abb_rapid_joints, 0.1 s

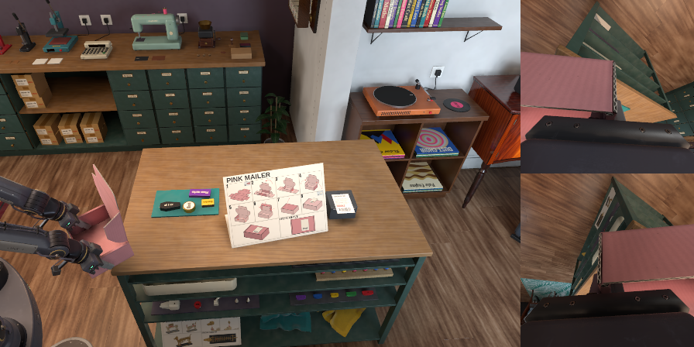R joints -77 40 -67 126 34 15 -13, 437 -107 149, 49 0 -87, 0 100 0, 9. L joints -61 26 -46 127 139 -15 -126, 435 123 149, 50 0 -87, 0 100 0, 9. Torso joints 559. Base. Camera 378 -1038 1249, 46 59 -66, 79 -61 1
T_ROB_R: MoveAbsJ [-77.3,40.3,-67.1,125.8,33.7,15.1,-12.6], vmax, fine, tool0;
T_ROB_R: g_MoveTo 9.3;
T_ROB_L: MoveAbsJ [-60.8,25.6,-45.8,127.3,139.2,-14.7,-125.6], vmax, fine, tool0;
T_ROB_L: g_MoveTo 9.3;
Set_torso [559.3];
Set_base [0.0,0.0,0.0];

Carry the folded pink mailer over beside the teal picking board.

T_ROB_R: MoveAbsJ [-77.4,40.4,-67.2,125.8,33.6,15.1,-12.5], vmax, fine, tool0;
T_ROB_R: g_MoveTo 7.8;
T_ROB_L: MoveAbsJ [-61.1,25.8,-46.0,127.3,139.2,-14.8,-125.3], vmax, fine, tool0;
T_ROB_L: g_MoveTo 8.4;
Set_base [11.2,56.2,-7.0];
